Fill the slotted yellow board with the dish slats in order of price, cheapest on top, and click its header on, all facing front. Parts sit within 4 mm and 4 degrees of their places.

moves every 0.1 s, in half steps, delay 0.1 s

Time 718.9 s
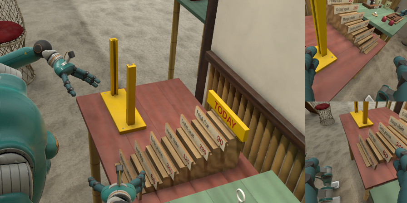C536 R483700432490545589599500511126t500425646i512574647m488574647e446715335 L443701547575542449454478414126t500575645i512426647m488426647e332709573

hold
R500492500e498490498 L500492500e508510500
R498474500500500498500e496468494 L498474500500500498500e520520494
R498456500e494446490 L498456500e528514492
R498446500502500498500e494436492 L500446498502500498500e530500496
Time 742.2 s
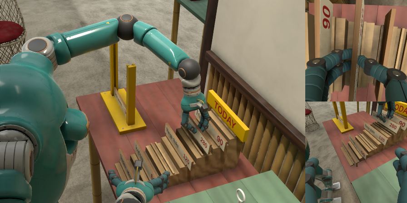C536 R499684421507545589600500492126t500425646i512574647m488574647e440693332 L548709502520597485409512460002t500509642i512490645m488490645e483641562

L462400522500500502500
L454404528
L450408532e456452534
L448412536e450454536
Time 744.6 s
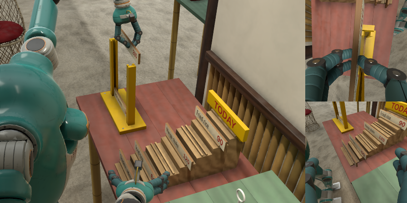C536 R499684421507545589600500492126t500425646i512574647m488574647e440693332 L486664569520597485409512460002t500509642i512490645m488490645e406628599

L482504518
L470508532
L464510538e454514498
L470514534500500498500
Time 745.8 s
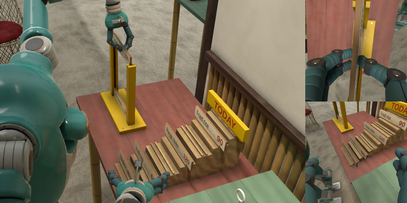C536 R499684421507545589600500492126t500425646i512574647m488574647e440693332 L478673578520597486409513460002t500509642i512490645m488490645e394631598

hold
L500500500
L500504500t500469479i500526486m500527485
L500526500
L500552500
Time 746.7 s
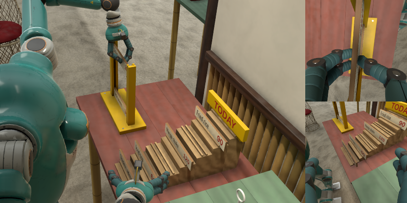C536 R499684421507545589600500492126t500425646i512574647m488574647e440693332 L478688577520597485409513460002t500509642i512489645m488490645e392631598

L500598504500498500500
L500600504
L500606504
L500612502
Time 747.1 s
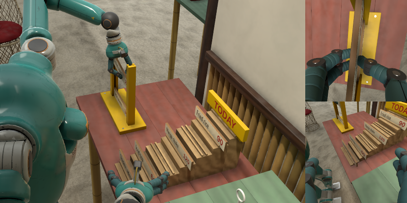C536 R498684421507545589600500492126t500425646i512574647m488574647e440693332 L478707577521597486410514460002t500508641i512489645m488489645e395630598

L504584498t500481487i500521489m500519490
L498560496
L498500498500500500500t500514509i500493505m500492506
L500476500t500511509i500496505m500495506
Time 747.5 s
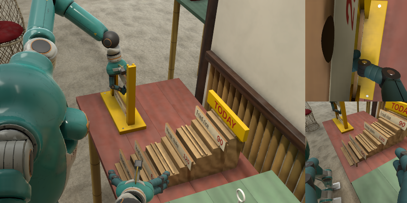C536 R498684421507545589600500492126t500425646i512574647m488574647e440693332 L477726577521597485410513459000t500496637i512499642m488500641e403632600

Lt500508507m500497504
Li500499501m500497501
Lt500492496i500512494m500511494
Lt500481486i500522487m500521488
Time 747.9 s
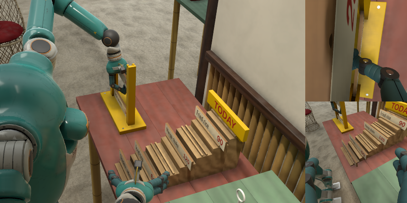C536 R499684421507545589600500492126t500425646i512574647m488574647e440693332 L477724577521597485409513460000t500500642i512496646m488497646e401631600

Lt500487491i500517491m500516492
Lt500494496i500510495m500509496
Lt500500499i500504499m500503499
Lt500503501i500501500m500501500
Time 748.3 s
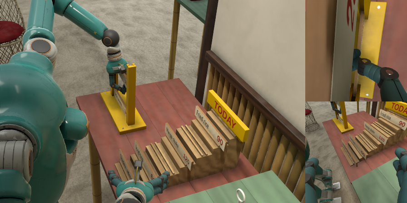C536 R499684421507545589600500492126t500425646i512574647m488574647e440693332 L477723577521597485409513460000t500498641i512499645m488500645e401631600

Lt500508502i500496501m500495501
Lt500516503i500487501m500486502
Lt500520504i500483502m500481503
Lt500519504i500484502
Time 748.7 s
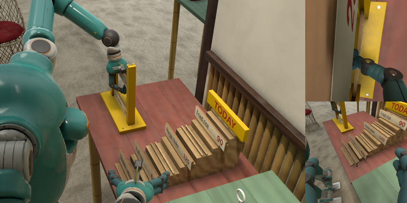C536 R499684421507545589600500492126t500425646i512574647m488574647e440693332 L477723577521597485410513459000t500508642i512492646m488493646e401631600

Lt500509502i500492501m500491501
Lt500503501i500497500m500497500
Lm500500499
L500494500502500500500t500501500i500498499m500498499
L498476506506500502500t500501500m500498499
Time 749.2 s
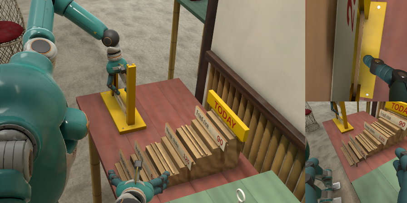C536 R499684421507545589600500492126t500425646i512574647m488574647e440693332 L477723577521597485410513459023t500521645i512481648m488481648e401631600

L496456512512500506500
L494444516514500508500
L492440518514500508500t500499501i500501500m500501500
L492438518516500508500i500501500
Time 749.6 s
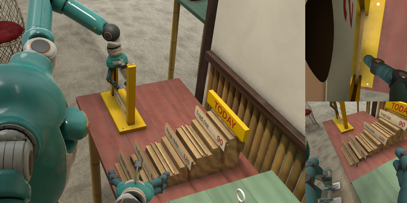C536 R499684421507545589600500492126t500425646i512574647m488574647e440693332 L477715580518598492409513461025t500522645i512480647m488479647e399630599

L494440518514500508500t500496500i500505500m500505500
L494450516512500508500t500495498i500505499m500505499
L496462512510500506500t500481492i500515495m500515495
L498480506t500493498i500505498m500505498
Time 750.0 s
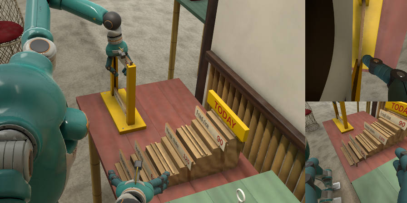C536 R499684421507545589600500492126t500425646i512574647m488574647e440693332 L475703584512599503408513462018t500518645i512483647m488483647e397629598

Lt500485494i500512496m500512496
Lt500509505i500494503m500494503
Lt500504504i500498503m500498503
Lt500504505i500499503m500499503
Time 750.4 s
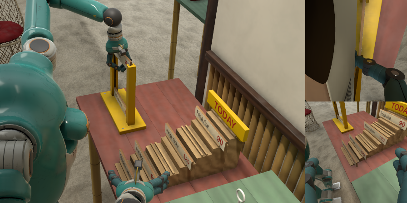C536 R499684421507545589600500492126t500425646i512574647m488574647e440693332 L475700584511599505408512463000t500506641i512493644m488492644e397629598

hold
Lt500496500i500505500m500505500
Lt500495500i500505500m500505500
Lt500498500i500501500m500501500
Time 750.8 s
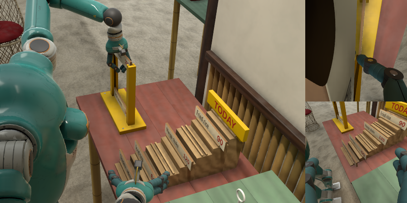C536 R499684421507545589600500492126t500425646i512574647m488574647e440693332 L475701584511599505408512463001t500509646i512491647m488491647e397629598

Lt500488494i500509496m500509496
Lt500475485i500519490m500519490
Lt500466474i500528483m500528483
Lt500474481i500522487m500522487
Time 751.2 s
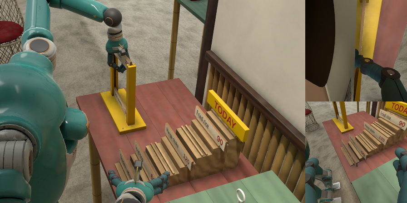C536 R499684421507545589600500492126t500425646i512574647m488574647e440693332 L475701584511599505408512463000t500502643i512497645m488497645e397629598

L504500502t500483488i500516491m500516491
L506498502t500492495i500507497m500507497
L506492500t500497498i500502500m500502500
L504486498t500502501i500498502m500497502
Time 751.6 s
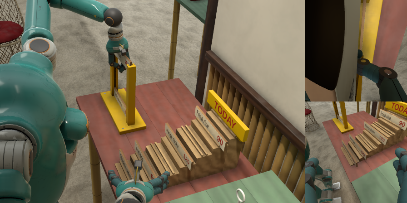C536 R499684421507545589600500492126t500425646i512574647m488574647e440693332 L475700585511599505408512463000t500496640i512502643m488502643e397629598

L502482498t500507503i500494503m500494503
L500480498t500507502
L500484496i500495502m500495502
L502490496i500495502m500495502
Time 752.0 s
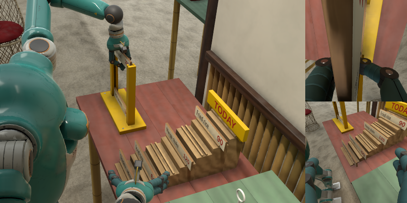C536 R499684421507545589600500492126t500425646i512574647m488574647e440693332 L476697584511599505408512463000t500499641i512500645m488500645e397629598

L502494498t500506502i500494502m500494502
hold
Lt500507502
Li500493503m500493503
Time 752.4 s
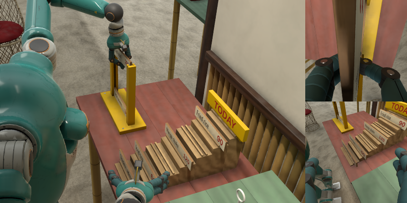C536 R499684421507545589600500492126t500425646i512574647m488574647e440693332 L476695584511599505408512463000t500500640i512500644m488500644e398629598

Lt500507502
Lt500512503i500488504m500488504
Lt500519503i500481504m500482504
Lt500523504i500477504m500478504
Lt500515502i500486501
Lt500506501i500494500m500494500
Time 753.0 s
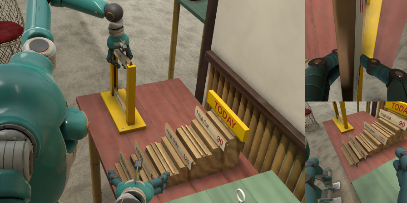C536 R499684421507545589600500492126t500425646i512574647m488574647e440693332 L476695584511599505408512462015t500516643i512484648m488485648e398629598

L500498500498500500500t500503501i500498499m500497499
L502492494492500496500t500501501m500499499
L504482488486500494500t500500501i500500499m500500499
L506476484482500492500t500499501e486506498
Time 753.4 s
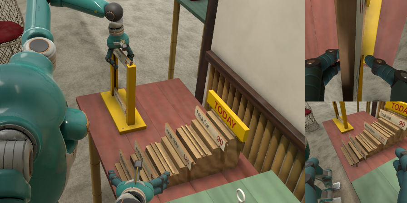C536 R499684421507545589600500492126t500425646i512574647m488574647e440693332 L476695583512599503408512462028t500524644i512478648m488478648e397629598

L508476482482500492500i500501500m500501500e486508500
L506476482482500492500t500499500m500501500
L506474484480502492500t500499500i500501500
L506476484480502492500t500499500
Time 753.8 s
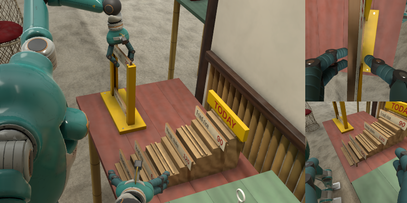C536 R499684421507545589600500492126t500425646i512574647m488574647e440693332 L478690579518598490409512461027t500523645i512479647m488479647e394630598

L506476484480500492500t500498500i500501499m500501499
L506476484480500492500
L506476484482500492500t500496501i500505500m500505500
L502476488488500496500t500501500i500501500m500501500
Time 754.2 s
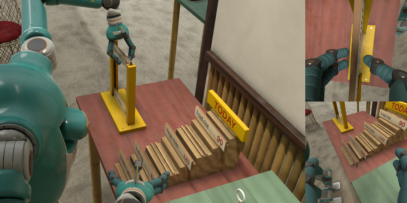C536 R499684421507545589600500492126t500425646i512574647m488574647e440693332 L479684575523594475409511459024t500521645i512480646m488480646e391631597

L500478494494500498500t500489496i500509497m500509497
Lt500498500i500501500m500501500
Lt500486495i500511497m500510497
L500500500t500477488i500518492m500518492
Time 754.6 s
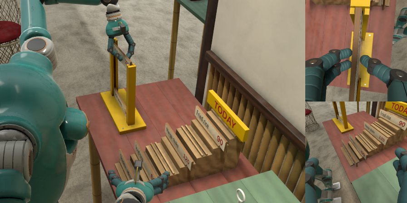C536 R499684421507545589600500492126t500425646i512574647m488574647e440693332 L479680574525592470410511459012t500514644i512486645m488486645e391631597

Lt500499502i500502501m500502501
Lt500497500i500503500m500503500
Lt500482491i500515494m500514494
Lt500469478i500527485m500526486
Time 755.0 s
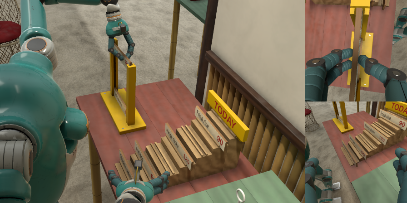C536 R499684421507545589600500492126t500425646i512574647m488574647e440693332 L479680574525592470410511459006t500511644i512488646m488488646e391631597

Lt500468476i500527483m500527484
Lt500467476i500529483m500528484
Lt500468477
Lt500468478
hold
L500500500
L500504500
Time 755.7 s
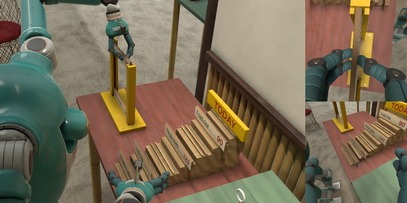C536 R499684421507545589600500492126t500425646i512574647m488574647e440693332 L479680574525592470410511459002t500509643i512489645m488490645e391631597

L500506500
L500508500
L500508500
L500506500
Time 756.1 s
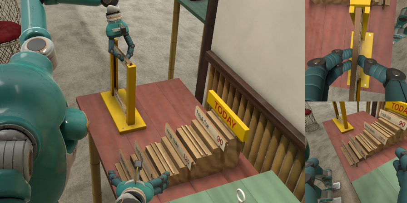C536 R499684421507545589600500492126t500425646i512574647m488574647e440693332 L479682574525592470410511459002t500509643i512489645m488489645e391631597

L500504500
L500504500
L500504498
hold
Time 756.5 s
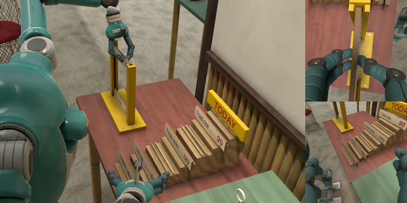C536 R499684421507545589600500492126t500425646i512574647m488574647e440693332 L479683574525592470410511459002t500509643i512489645m488489645e390631597

hold
L500508498502500502500
L500516498506500502500
L502518498508500502500
L502518498508500504500
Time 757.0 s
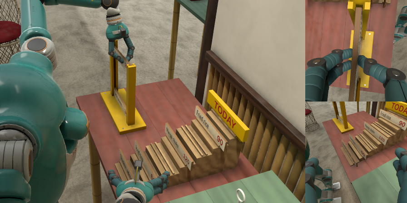C536 R499684421507545589600500492126t500425646i512574647m488574647e440693332 L479684573524593472410511459002t500509643i512489645m488489645e391631597

L502518498508500504500
L502516498508500502500
L500516498506500502500
L500516498506500502500
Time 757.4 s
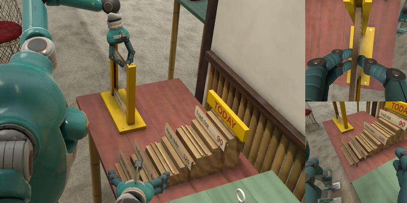C536 R499684421507545589600500492126t500425646i512574647m488574647e440693332 L480688573522595477409511459002t500509643i512490645m488489645e393630597

hold
hold
hold
L500502500
L500520500
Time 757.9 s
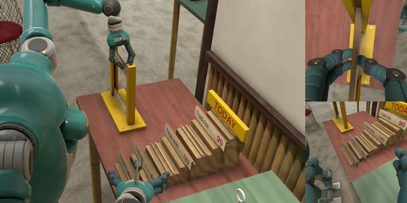C536 R499684421507545589600500492126t500425646i512574647m488574647e440693332 L480690573521596480409512460002t500509643i512489645m488489645e394630598

L500540500
L500550500
L500554500
L500554500
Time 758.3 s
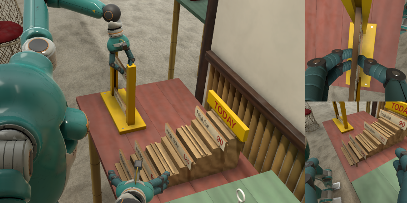C536 R499684421507545589600500492126t500425646i512574647m488574647e440693332 L480697573521596480409512460002t500509643i512489645m488489645e395630598

L500554500
L500556500
L500556500
L500554500
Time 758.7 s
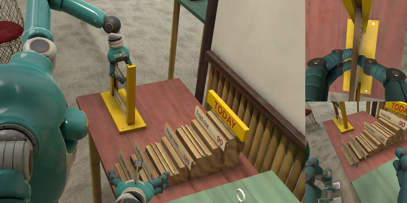C536 R499684421507545589600500492126t500425646i512574647m488574647e440693332 L480709573521595479409512460002t500509643i512489645m488489645e398630599

L500554500
L500556500
L500552500
L500542500
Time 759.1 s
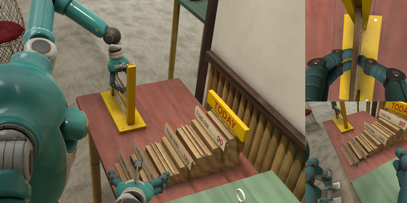C536 R499684421507545589600500492126t500425646i512574647m488574647e440693332 L480721573521595479409512460002t500509643i512489645m488489645e402631600

L500532500
L500524500
L500518500
hold
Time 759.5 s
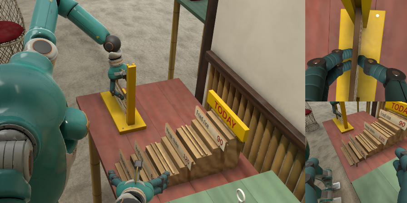C536 R499684421507545589600500492126t500425646i512574647m488574647e440693332 L480729573521595479409512460002t500509643i512489645m488489645e406633601

L498504500
hold
hold
L500500500
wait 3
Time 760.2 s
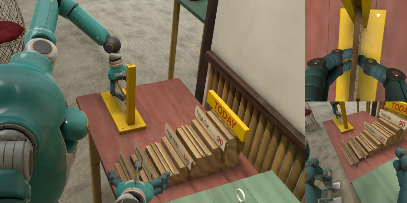C536 R499684421507545589600500492126t500425646i512574647m488574647e440693332 L480729573522595479409512460002t500509643i512489645m488489645e407633601

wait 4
Lt500476486i500521490m500521490
Lt500493497i500506498m500506498
L500494500t500501500i500499500m500499500
L500474500t500502500i500498500m500498500
L500448500t500503500i500497500m500497500
L500418498t500504500i500496500m500496500
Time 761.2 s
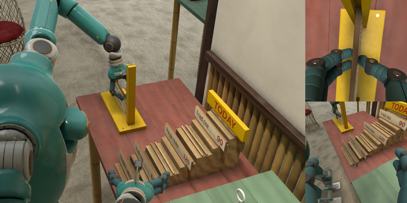C536 R499684421507545589600500492126t500425646i512574647m488574647e440693332 L480727573521595479409512460007t500511643i512487646m488487646e405632600

L502398498t500507501i500495500m500495500
L500390498m500496501
L500388500498500500500t500505502i500497501m500497501
L500388500492500498500i500498501m500498501
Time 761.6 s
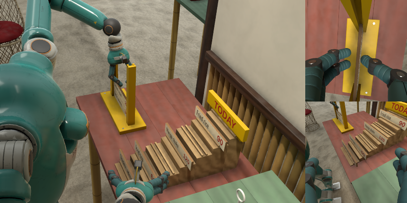C536 R499684421507545589600500492126t500425646i512574647m488574647e440693332 L480707572522595480409512460018t500517644i512483646m488483646e397629598

L502388500488500496500t500502501e478504496
L502388502484500496500i500499500m500499500e484508498
L504390496484500494500
L514406474484500494500
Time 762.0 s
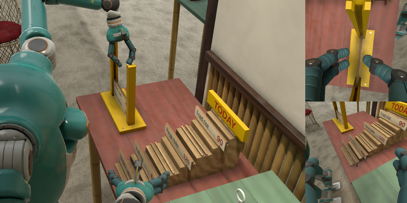C536 R499684421507545589600500492126t500425646i512574647m488574647e440693332 L480682573524593473410511459022t500520645i512481647m488481647e392629597

L528422450486500494500
L541456424488500498500
L551484408492500498500
L555500402494500498500
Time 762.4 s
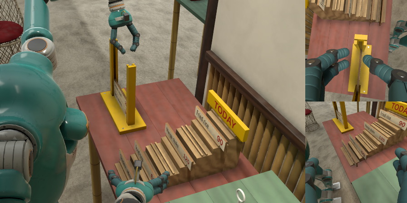C536 R498684421507545589600500492126t500425646i512574647m488574647e440693332 L485666562527589464410510457023t500520645i512480647m488481646e397629598

L553504402494500498500
L553504402494500498500
L553508400496500498500
L549514400496500498500e594494487
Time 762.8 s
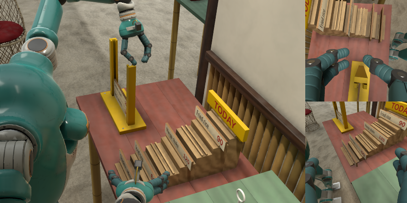C536 R499684421507545589600500492126t500425646i512574647m488574647e440693332 L497666541528587460410509457023t500520645i512480647m488481646e415628599

L541522398498500498500e592492481
L531534400e590496475
L519550404504500500500
L507564412506500502500
